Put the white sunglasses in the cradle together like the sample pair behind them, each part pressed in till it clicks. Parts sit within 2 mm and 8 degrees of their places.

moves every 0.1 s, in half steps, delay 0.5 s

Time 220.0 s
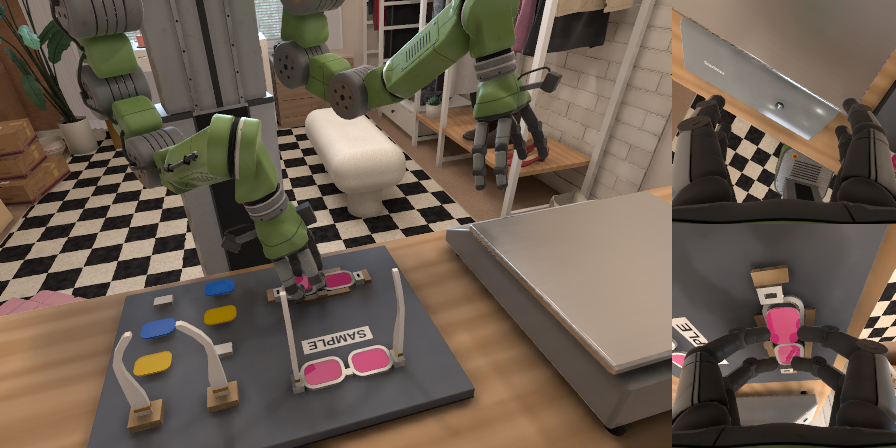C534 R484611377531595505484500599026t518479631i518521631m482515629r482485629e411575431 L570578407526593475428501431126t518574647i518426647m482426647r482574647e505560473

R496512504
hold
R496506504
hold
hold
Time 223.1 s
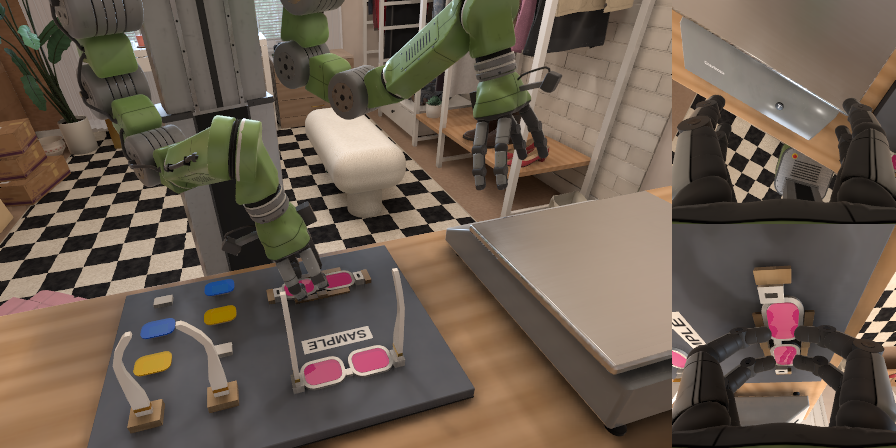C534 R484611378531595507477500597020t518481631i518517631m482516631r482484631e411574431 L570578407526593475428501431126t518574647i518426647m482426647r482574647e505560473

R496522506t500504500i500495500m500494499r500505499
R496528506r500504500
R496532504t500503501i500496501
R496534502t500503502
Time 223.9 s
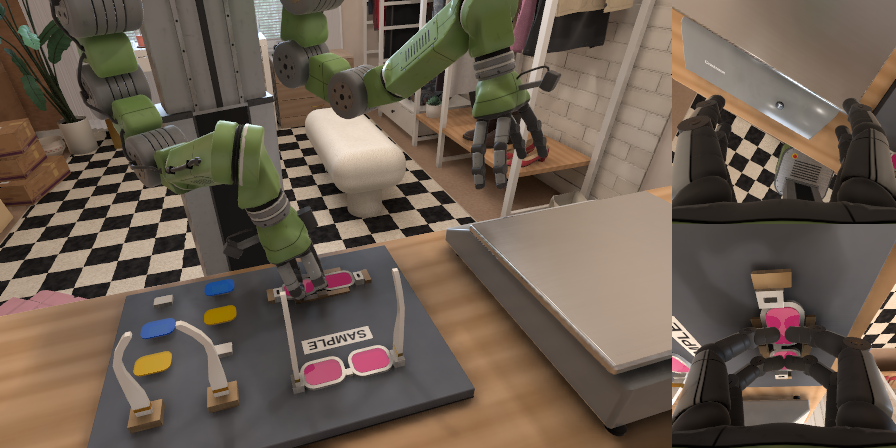C534 R484613378530595506477501597003t518489629i518509629m482506631r482493631e411575431 L570577407526593475428501431126t518574647i518426647m482426647r482574647e505560473

R494488506t500503502
R496470506t500499501i500500501
R496460504t500509493i500483490m500482487r500518487
R496462506t500518484i500470475m500469472r500531472
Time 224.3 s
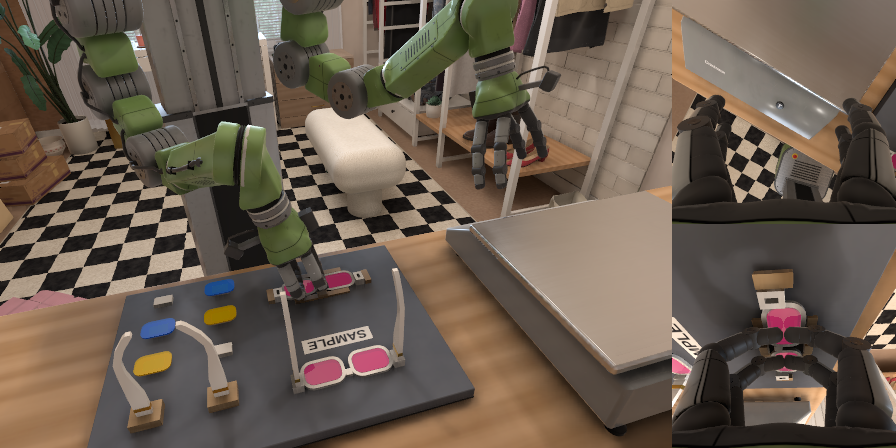C534 R484614378529595506477501597000t518492628i518508628m482506631r482494632e411575430 L570578407526593475428501431126t518574647i518426647m482426647r482574647e505560472

R496472504t500524477i500465463m500464459r500536459
R496484504i500467465
R498494502i500467466m500464461r500535461
Rt501523479
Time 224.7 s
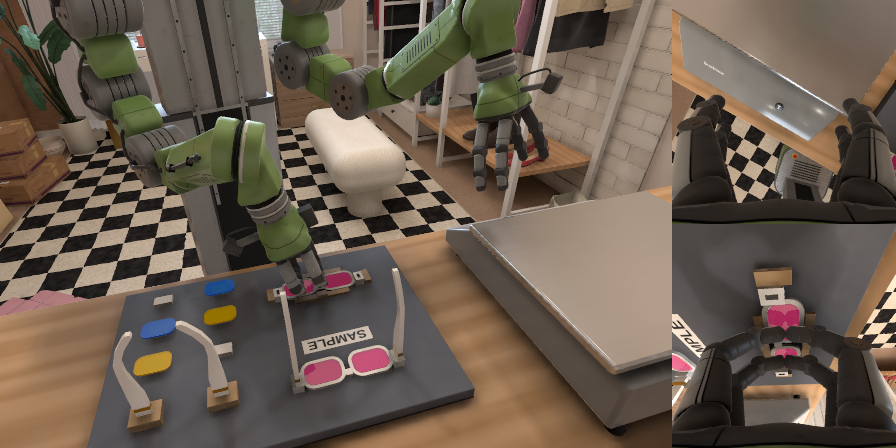C534 R484611378529595507477500597000t518494631i518510630m482506631r482494632e411574430 L570578407526593475428501431126t518574647i518426647m482426647r482574647e505560472

Rt501520482i500470471m500467467r500533467
R496502504t501516485i500474476m500471472r500529472
Rt500512489i500478482m500476479r500524478
Rt499508492i500483487m500481484r500519484
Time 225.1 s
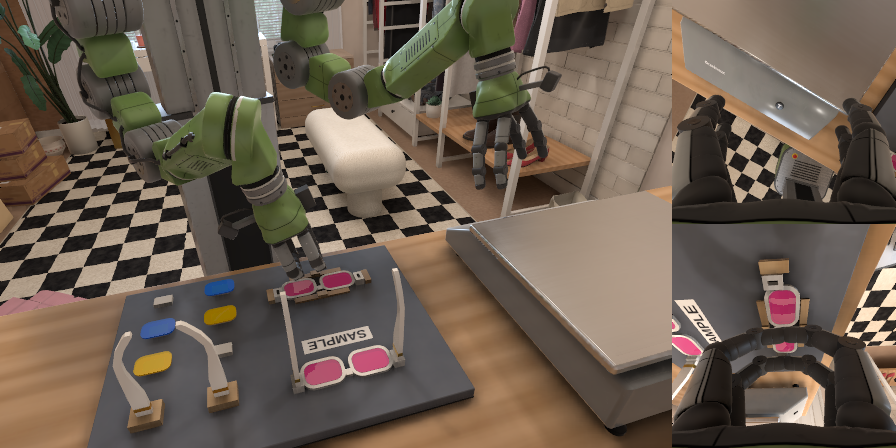C534 R484604378530595507477500597000t518496628i518505628m482505630r482495630e412571430 L570578407526593475428501431126t518574647i518426647m482426647r482574647e505560473

Rt499506494i500490491m500487489r500513489
Rt500498503i500495500m500493498r500507498
Rt500478517i500521518m500519516r500482516
Rt500450522i500554523m500553522r500447522
Rt500439515i500570515m500568515r500434515
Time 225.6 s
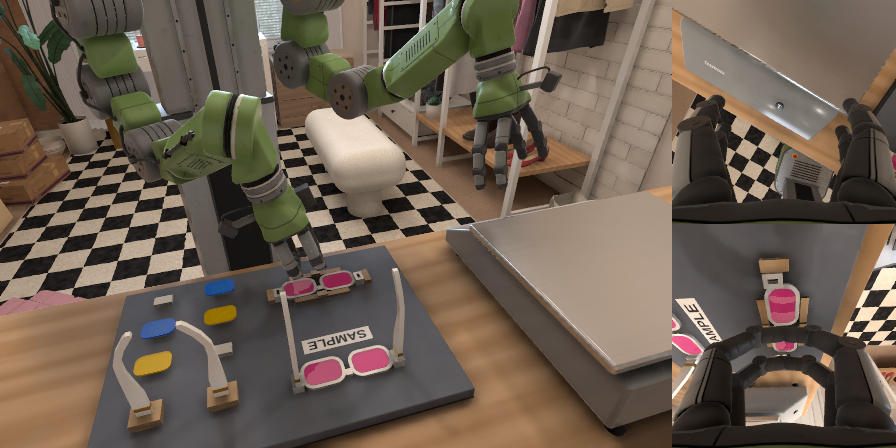C534 R484604378530595507477500597000t519495628i518505628m482505630r482495630e412571430 L570578407526593475428501431126t518574647i518426647m482426647r482574647e505560473

Rt500452503m500553503r500447503
Ri500527494m500530494r500470494
Rt500489497r500489496
Rt500495498i500504497m500504497
R496500502t500501499i500499498m500499498r500502499
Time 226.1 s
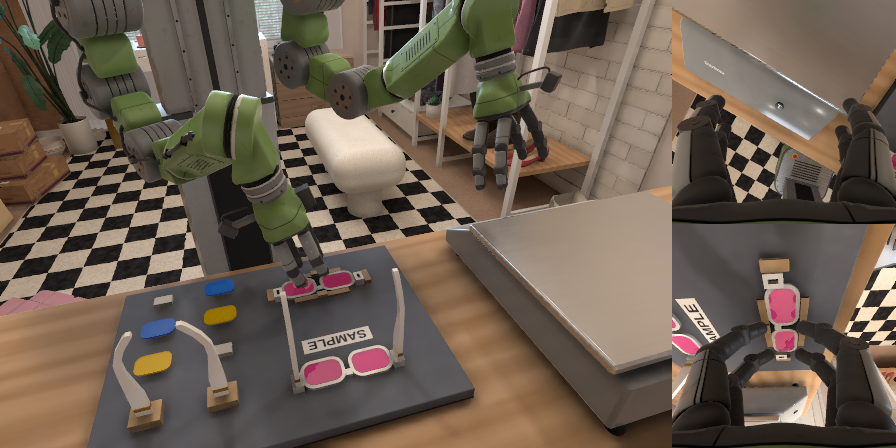C534 R484604378530595507477500597057t518463649i518535650m482534650r482466651e412571430 L570578407526593475428501431126t518574647i518426647m482426647r482574647e505560473

R494484502496500500500t500509499i500495497m500491499r500509499
R490466499494502498500t500512500i500490498m500489499r500512499e517480477 Le521500475
R481454489486504497500t500511500i500493498m500491500r500509499
R471448480480504495500t500509500i500492499m500490499r500509499
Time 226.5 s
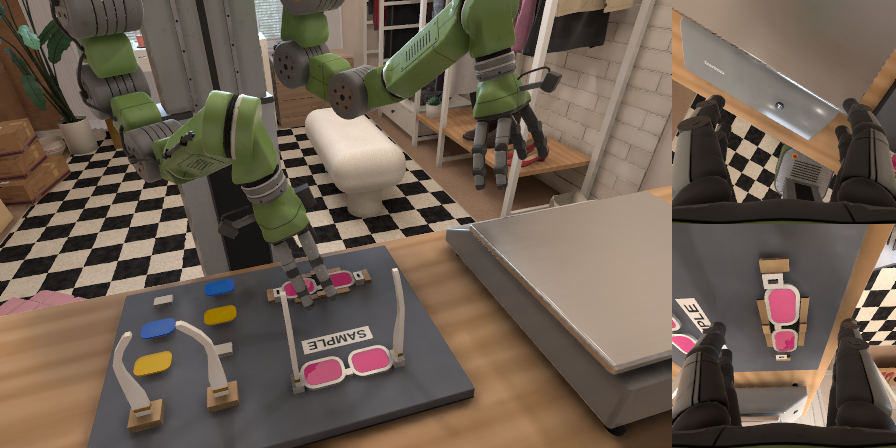C534 R484604378530595507477500597126t518425647i518572649m482576648r482424647e412571430 L570578407526593475428501431126t518574647i518426647m482426647r482574647e505560473

R462452470474504496500t500506500i500490500m500490500r500510500
R458460462470506498500t500505500i500489500m500489500r500511500
R457468457468506500500t500505500i500489500m500489500r500512500
R457470455468506500500t500507500i500489500m500489500r500511500
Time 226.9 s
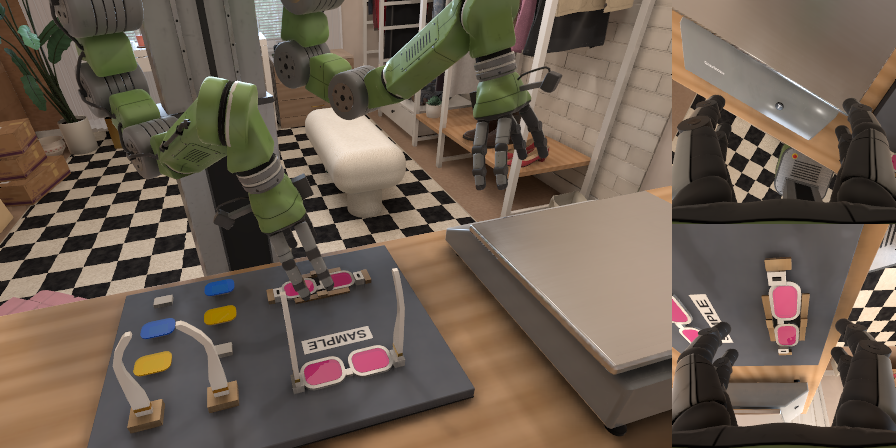C534 R483599377531595504478503597114t518435647i518565647m482565647r482435647e412569430 L570577407526593475428501431126t518574647i518426647m482426647r482574647e505560473

R455472447470508504500t500507500i500489500m500489500r500511500
R450472437472508506500t500508500i500489500m500489500r500512500
R445470423480508507500t500508500i500489500m500488500r500512500
R443468413492506506500t500508500i500488500m500488500r500512500
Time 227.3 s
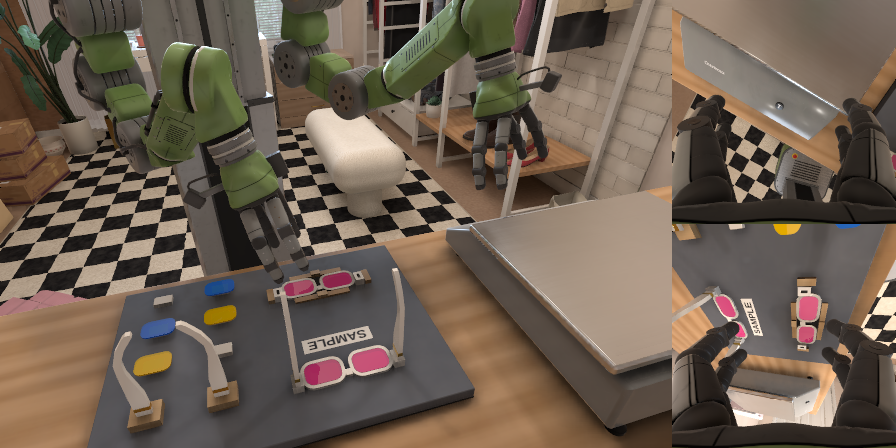C534 R474588367533592481482526595093t518444647i518552647m482552647r482448647e407569434 L570578407526593475428501431126t518574647i518426647m482426647r482574647e505560472

R445470411508502504500t500509500i500488500m500488500r500512500
R451474417520500501500t500509500i500487500m500488500r500512500
R458480428526498496500t500511500i500488500m500489500r500511500
R466486442528496492500t500512500i500494500m500494500r500506500
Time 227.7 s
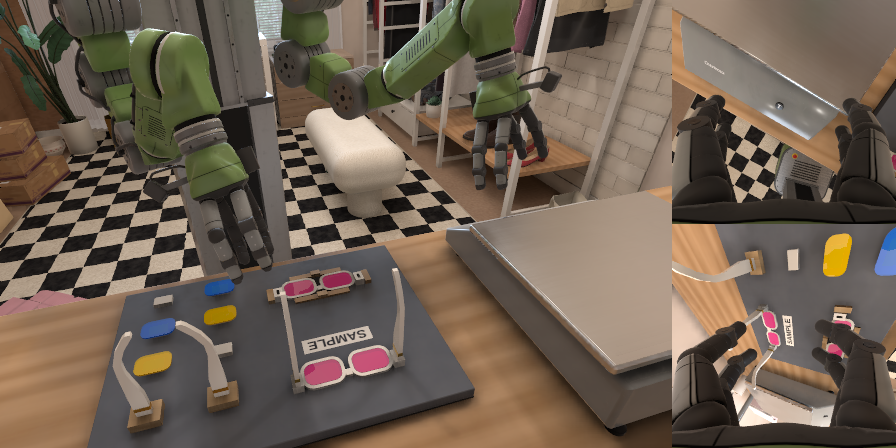C534 R466582355530588464485542590074t518452647i518541647m482541647r482460647e406569434 L570578407526593475428501431126t518574647i518426647m482426647r482574647e505560472

R481500457528496492500t500513500i500496500m500496500r500504500
R494518470526498492500t500505499i500492498m500492498r500508498
R507538488525496490500t500519493i500470487m500470487r500529487
R518550501527496488500t500504500i500500499m500500499r500499500
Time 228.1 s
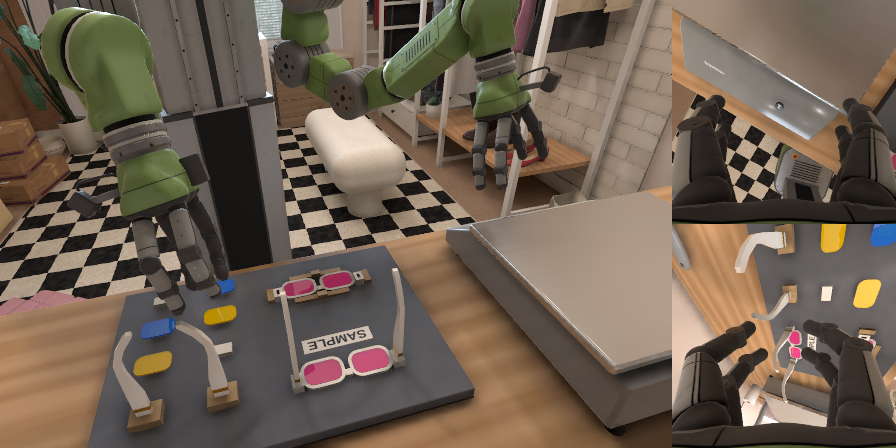C534 R455576334529592473486532594045t518464647i518525647m482525647r482475647e409559415 L570578407526593475428501431126t518574647i518426647m482426647r482574647e505560473

R522556507523496491500t500513496i500488495m500488495r500512495
R523556509518498493500t500495503i500516506m500515505r500486505
R519550511t500496502r500490503
R515542509502500498500m500512504
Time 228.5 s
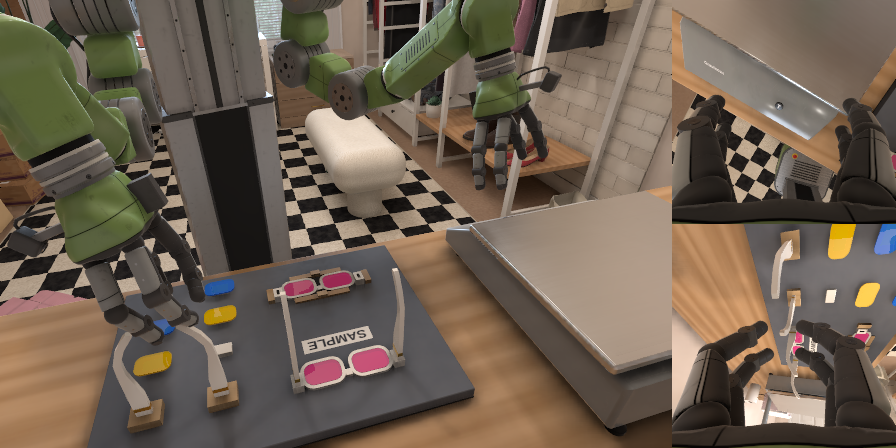C534 R454577327534594491484515598028t518475646i518519646m482519646r482481646e410552405 L570578407526593475428501431126t518574647i518426647m482426647r482574647e505560473

R511536509
R508528508
R504520508
hold
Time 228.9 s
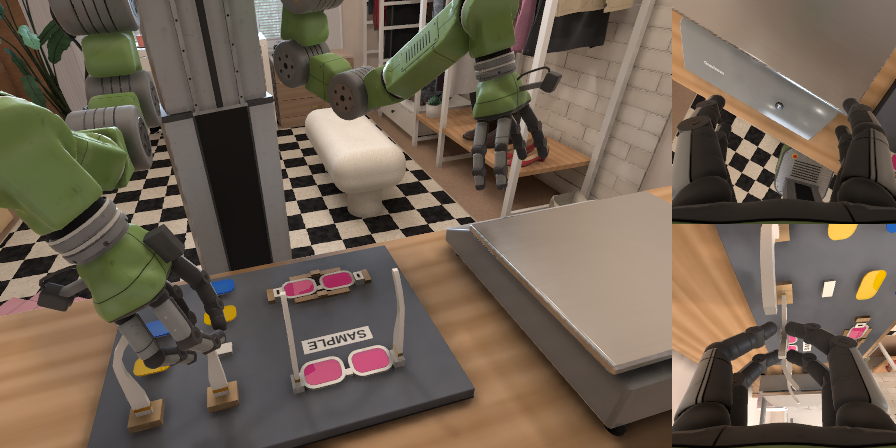C534 R459588328539592507483500598012t518484645i518512644m482512644r482488644e411553398 L570578407526593475428501431126t518574647i518426647m482426647r482574647e505560473

hold
hold
hold
hold
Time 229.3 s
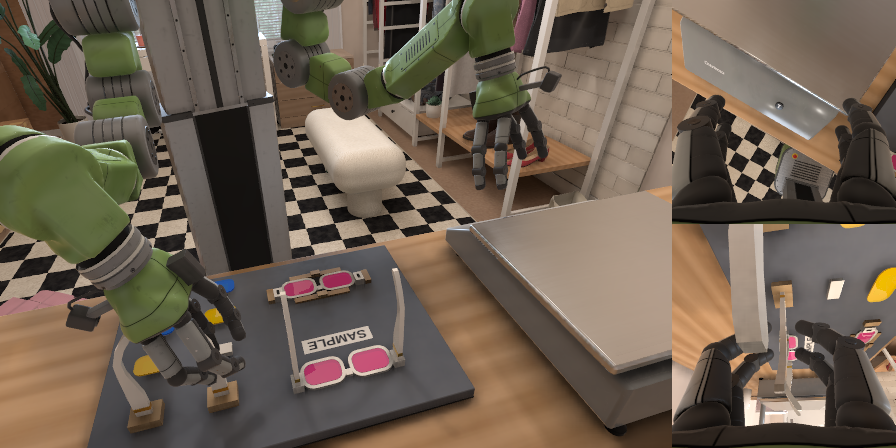C534 R462595328540591507483500598026t518479647i518521647m482521646r482479646e412557399 L570578407526593475428501431126t518574647i518426647m482426647r482574647e505560473

R496500504
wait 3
Rt500505500i500495500m500496500r500504500
hold
Rt500505500i500495500m500496500r500505500
Rt500505500i500495500m500495500r500505500
